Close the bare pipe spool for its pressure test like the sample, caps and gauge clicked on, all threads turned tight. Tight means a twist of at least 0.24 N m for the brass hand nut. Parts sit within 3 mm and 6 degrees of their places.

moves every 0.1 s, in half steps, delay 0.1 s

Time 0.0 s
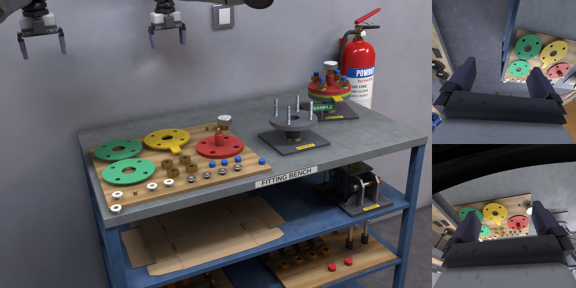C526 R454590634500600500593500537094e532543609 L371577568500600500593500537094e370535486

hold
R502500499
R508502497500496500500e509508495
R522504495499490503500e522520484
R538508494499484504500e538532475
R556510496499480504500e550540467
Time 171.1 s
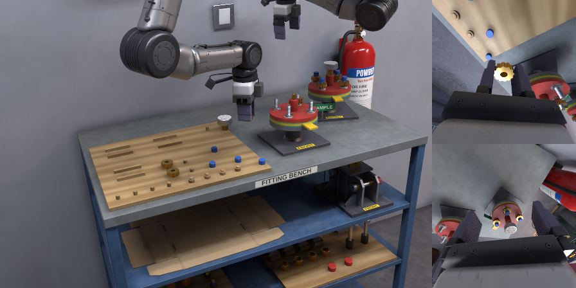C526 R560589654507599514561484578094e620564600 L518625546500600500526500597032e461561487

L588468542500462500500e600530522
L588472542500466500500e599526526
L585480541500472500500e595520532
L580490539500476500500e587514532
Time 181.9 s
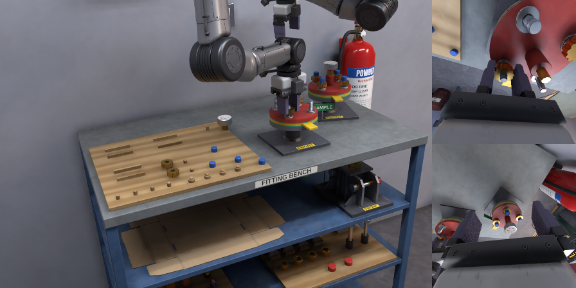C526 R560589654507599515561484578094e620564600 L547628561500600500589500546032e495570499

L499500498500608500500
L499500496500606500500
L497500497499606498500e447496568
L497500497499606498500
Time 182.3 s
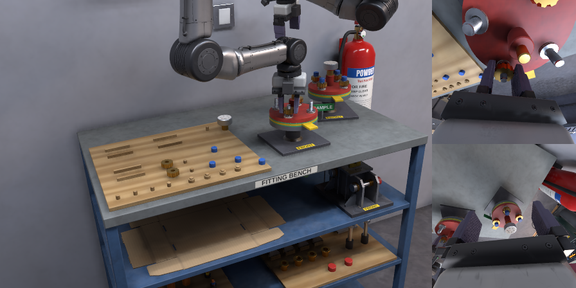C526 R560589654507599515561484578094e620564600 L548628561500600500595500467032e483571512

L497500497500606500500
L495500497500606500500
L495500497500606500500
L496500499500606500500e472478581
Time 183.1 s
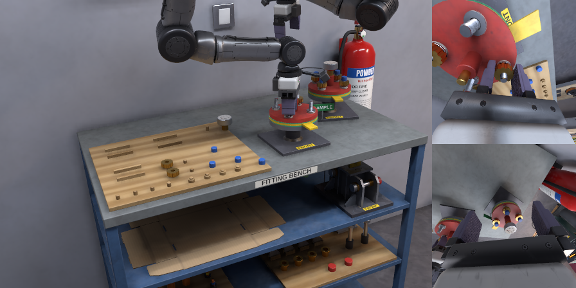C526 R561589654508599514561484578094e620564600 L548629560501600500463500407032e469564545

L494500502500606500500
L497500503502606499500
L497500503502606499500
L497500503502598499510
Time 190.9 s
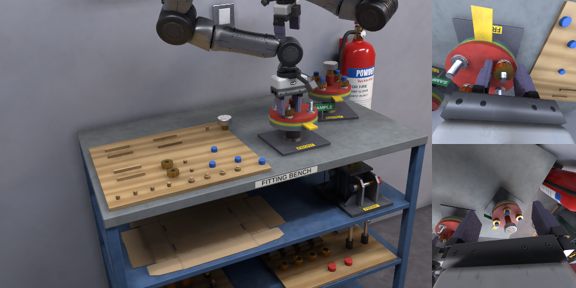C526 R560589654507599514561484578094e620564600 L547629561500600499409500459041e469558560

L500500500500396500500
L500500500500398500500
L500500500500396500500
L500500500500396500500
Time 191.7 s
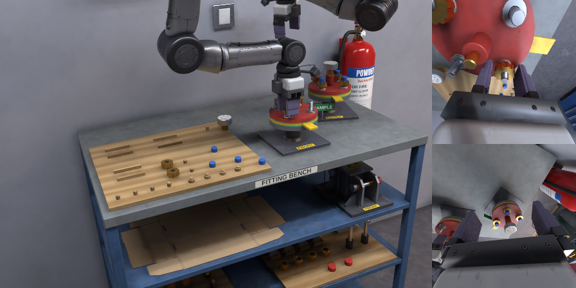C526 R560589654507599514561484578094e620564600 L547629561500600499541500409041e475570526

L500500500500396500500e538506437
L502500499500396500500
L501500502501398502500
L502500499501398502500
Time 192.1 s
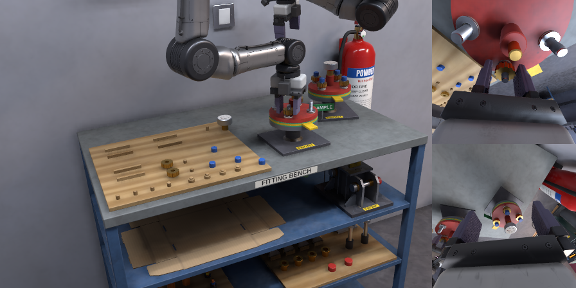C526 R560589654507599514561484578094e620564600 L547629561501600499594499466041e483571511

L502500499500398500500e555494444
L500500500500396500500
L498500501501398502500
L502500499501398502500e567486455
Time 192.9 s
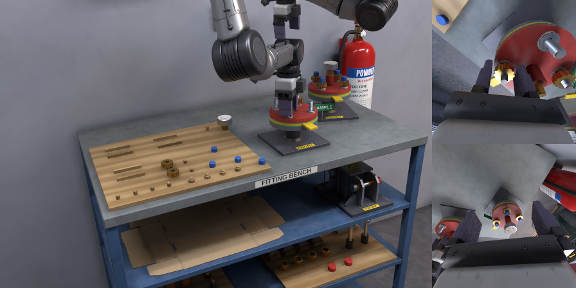C526 R560589654507599514561484578094e620564600 L547629561501600499534501594041e512566489

hold
hold
L500500500500502500479
hold
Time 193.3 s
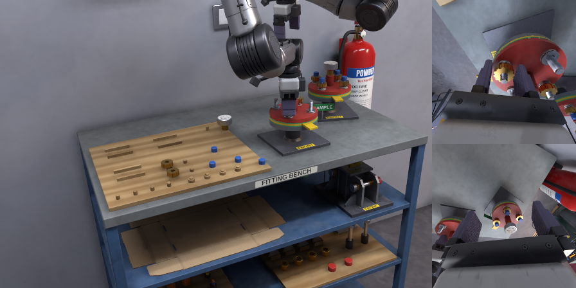C526 R560589654507599514561484578094e620564600 L547629561500600499509501600041e517564487

hold
hold
hold
hold
hold
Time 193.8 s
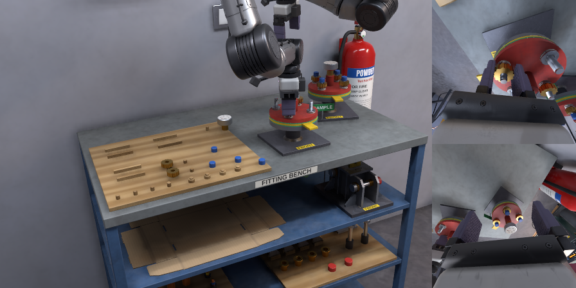C526 R560589654507599514561484578094e620564600 L547629561500600499509501600033e517564487

hold
L500500500500544500500
L500500500502588499500e431522527
L500500500502606499500
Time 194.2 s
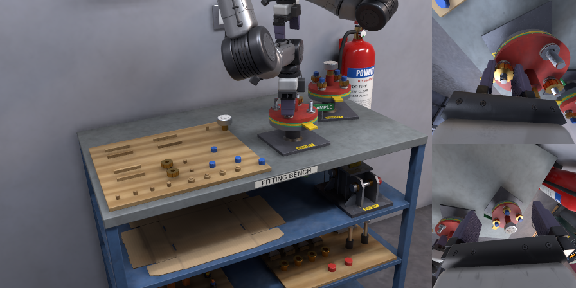C526 R560589654507599514561484578094e620564600 L547629561500600499531501595032e515565488

L500500500500608500500
L500500500499608498500e423518549
L499500498499606498500
L499500498500606500500
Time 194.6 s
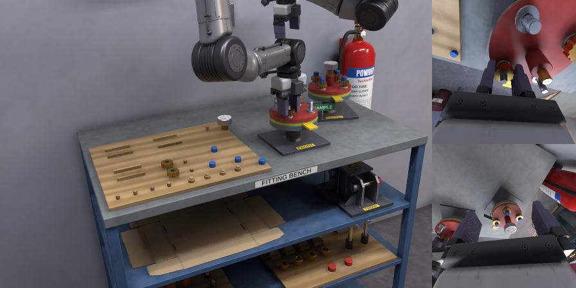C526 R560589654507599514561484578094e620564600 L547629561500600500590500544032e498570497

L499500498500608500500e435508559
L499500498499608498500
L497500497499606498500
L497500497499606498500
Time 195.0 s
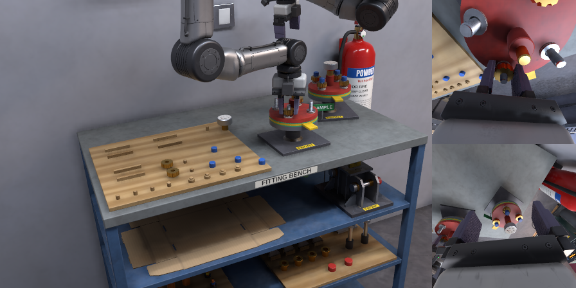C526 R560589654508599514561484578094e620564600 L548629561500600500594500466032e485572510

L497500497500608500500e452490571
L497500497500608500500
L496500499500606500500
L496500499500606500500
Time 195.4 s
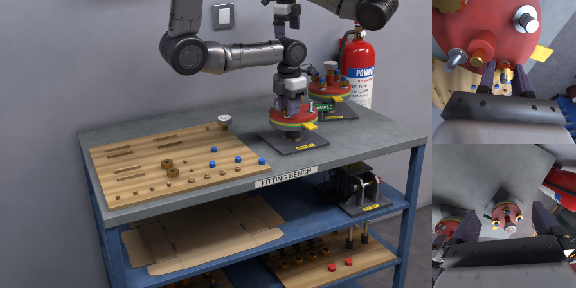C526 R560589654508599515561484578094e620564600 L548629561500600500540500409032e476570525

L496500499500606500500
L496500499500606500500
L494500500500606500500e481472582
L494500502500608500500
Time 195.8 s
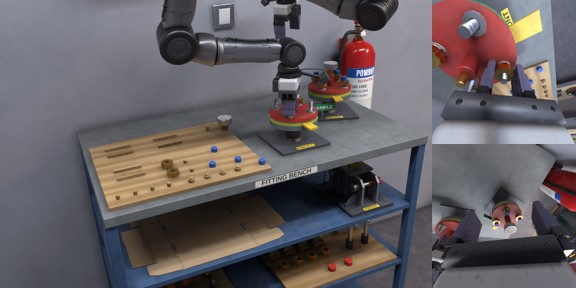C526 R560589654508599514561484578094e620564600 L548629561500600500472500404032e470566540

L494500502500604500500
L494500502500584500500
L495500504500564500500
L497500503502548499500
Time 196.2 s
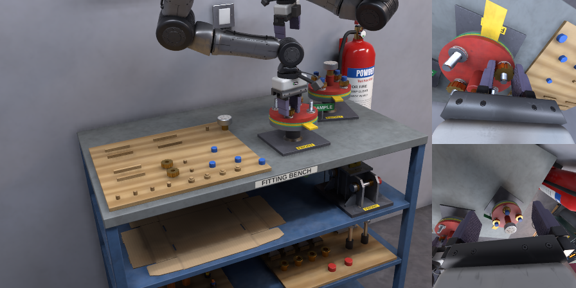C526 R560589654508599514561484578094e620564600 L548629560500600499412500452032e469560556

L497500503502538499500
L497500503501524502500
hold
hold
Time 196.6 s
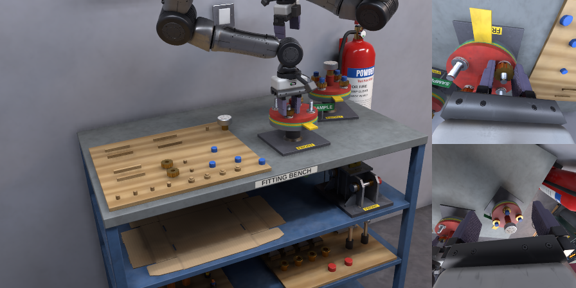C526 R560589654508599514561484578094e620564600 L548629560500600499404500471032e470557561

L498500501500500500500
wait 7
L498500501500500500510
L498500501500500500509
hold
hold
hold
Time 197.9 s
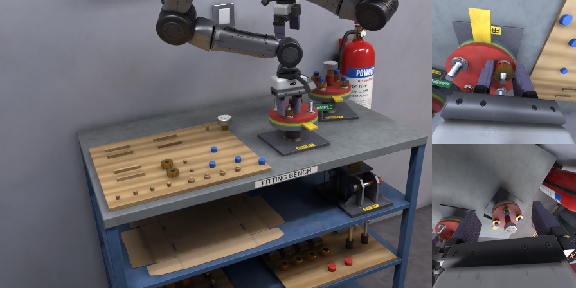C526 R560589654507599514561484578094e620564600 L547630560500600499404500471042e470557561

L502488499500502500500
L498472501
L489448499502488499500
L479426492502462499500
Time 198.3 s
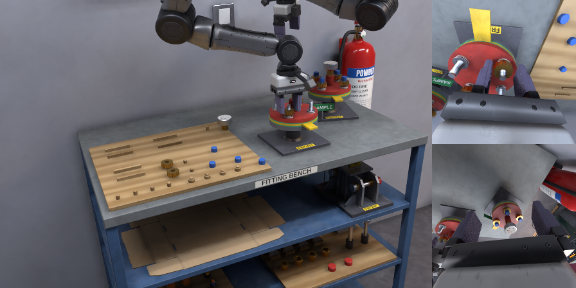C526 R560589654507599514561484578094e620564600 L547627560500600499404500472041e469556562

L453432478500438500500
L427456463498420501500
L410488456499408503500
L407516455501400502500
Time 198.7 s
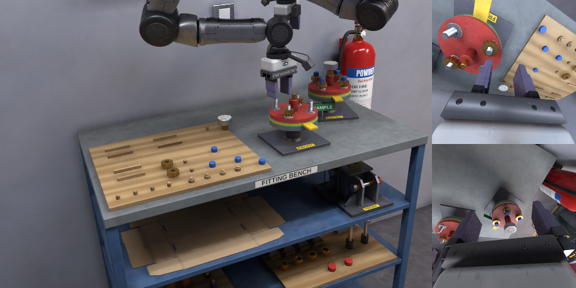C526 R560589654507599514561484578094e620564600 L537613556501600500424500436041e456556552

L412530458500396500500
L415534459500396500500
L417532460500396500500
L420532461500396500500
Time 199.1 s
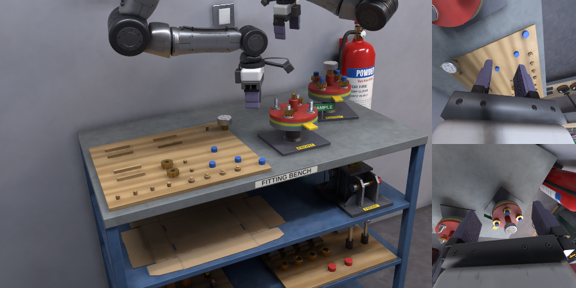C526 R560589654507599514561484578094e620564600 L518618547501600500490500401041e441555525

L422532463499398503500e468470405
L423532465499398503500e474468416
L423530465500396500500e477464417
L420530461500396500500e480462422
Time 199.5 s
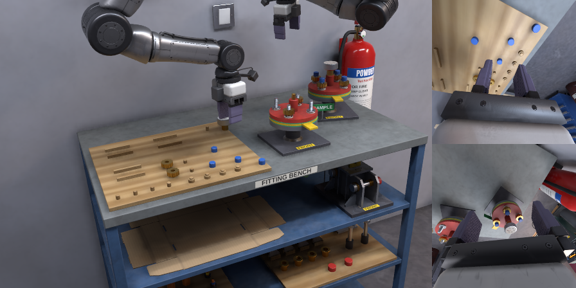C526 R560589654507599514561484578094e620564600 L501625539500600499563499422041e434549503

L417532460501398502500e483460430
L415534459501398502500e485460437
L413536459500400500500
L413540459500404500500
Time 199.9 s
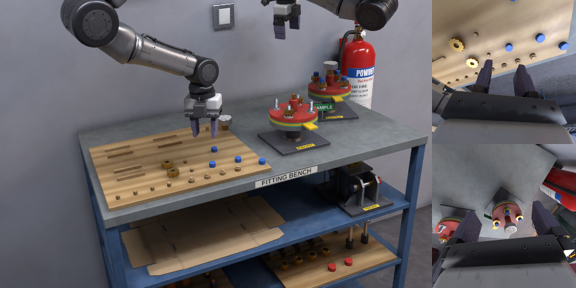C526 R560589654507599514561484578094e620564600 L483632530500600499599500489041e430541488

L417550460500414500500
L425560464500426500500
L446556476501450502500
L475546487
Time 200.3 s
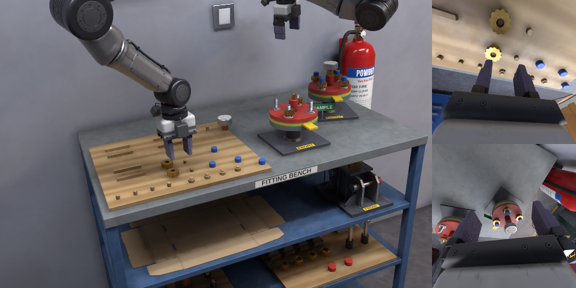C526 R560589654507599514561484578094e620564600 L464643522500600499585500552041e430536479

L492530496500496500500
hold
hold
hold
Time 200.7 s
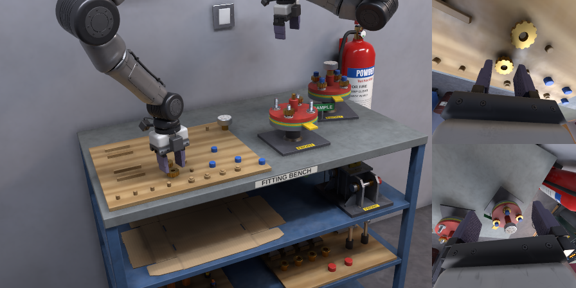C526 R560589654507599514561484578094e620564600 L461650520500600500580500560041e433539479

hold
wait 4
L502510499
L502520499
L502522499
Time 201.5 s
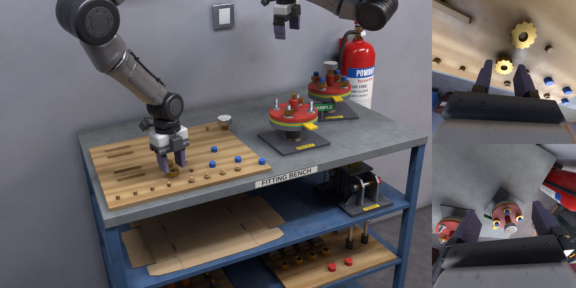C526 R560589654507599514561484578094e620564600 L461650520500600499580500560041e433539480

L500518500
hold
hold
hold
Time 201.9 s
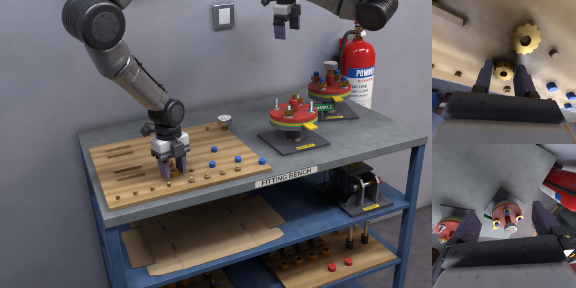C526 R560589654507599514561484578094e620564600 L461654520500600499580500560041e435542481

L500500500500498500479
hold
hold
hold
hold
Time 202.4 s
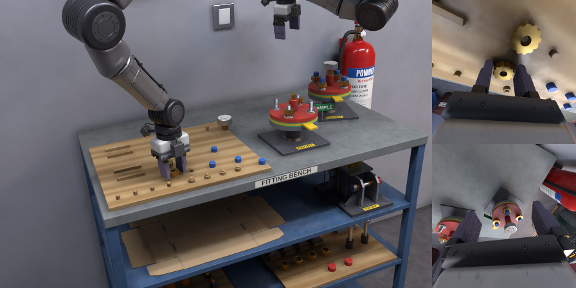C526 R560589654507599514561484578094e620564600 L461654520500600499580500560041e435542481

hold
hold
hold
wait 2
L500484500
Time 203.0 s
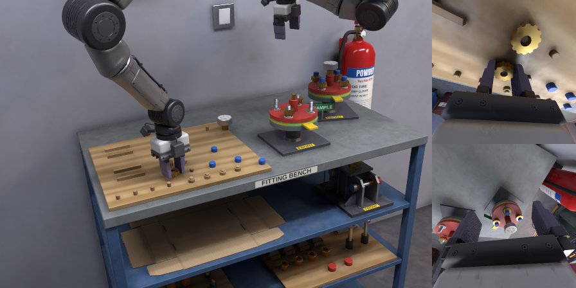C526 R560589654507599514561484578094e620564600 L461654520500600499580500560032e435542481

L503466503
L523448518500494500500e484480495
L546438535500488500500
L564440548500480500500
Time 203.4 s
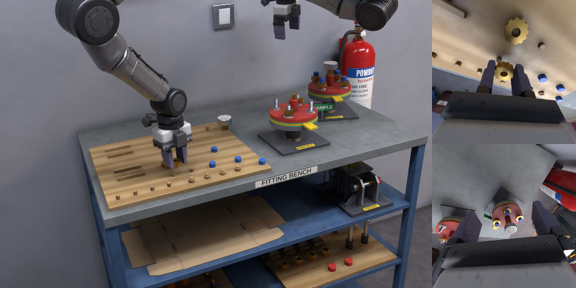C526 R560589654507599514561484578094e620564600 L465646523500600499578500563032e433539479

L575448553500474500500
L580456558500468500500
L582460561502464499500
L581464560500464500500e554550516
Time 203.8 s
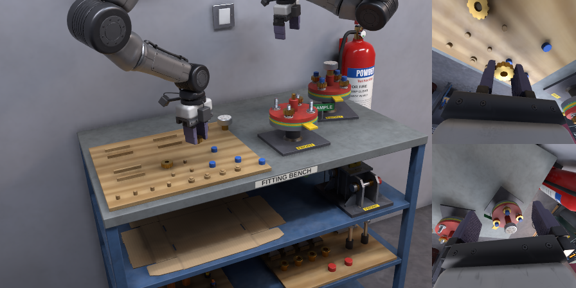C526 R560589654507599514561484578094e620564600 L481634535500600500563500578032e438543479

L581466560500462500500e560554522
L582466563500460500500e571556525
L583466561500460500500e580554526
L583468561500460500500e588550530
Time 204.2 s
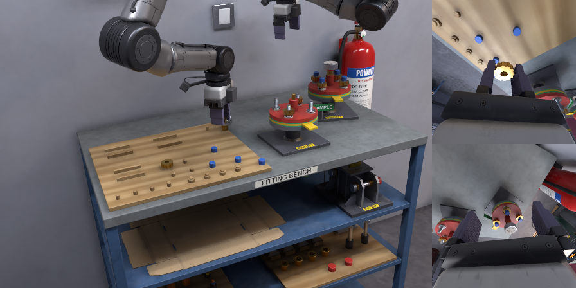C526 R560589654507599514561484578094e620564600 L499627548500600499538500593032e451555484

L582470561500460500500e592548535
L583470561500462500500e595542538
L583470561500464500500e597536544
L584474563502466499500e596530548
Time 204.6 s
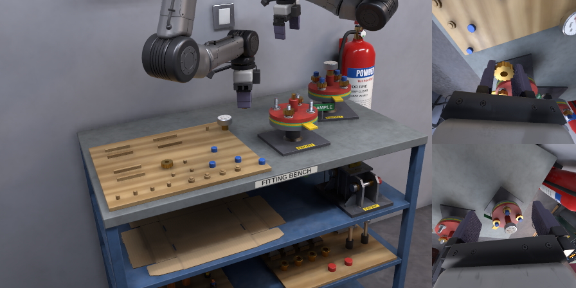C526 R560589654507599514561484578094e620564600 L517620561500600499509501600032e471566491

L584478563502468499500e595524553
L582488561500474500500e592516556
L576498557500480500500e582510555
L553512539500488500500e553504539
